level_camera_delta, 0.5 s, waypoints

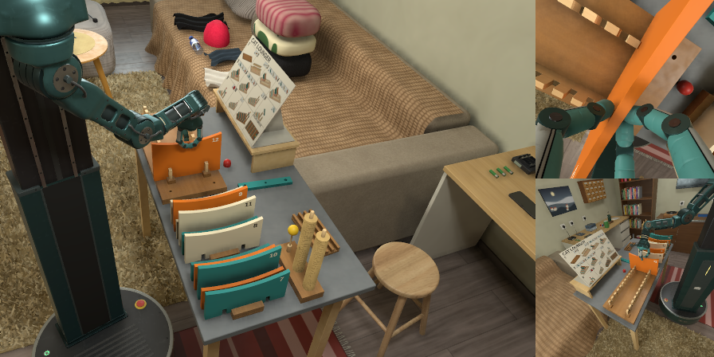R -169 1070 1357, -1 100 3, 39 3 -92, 7, tips 0 -21 153, 6 4 151, -7 4 148. Base. Camera 2014, 8 66 75, 99 -11 0

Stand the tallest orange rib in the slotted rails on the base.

R500501500499499500507t500498499i503502499m497501500 B500500500
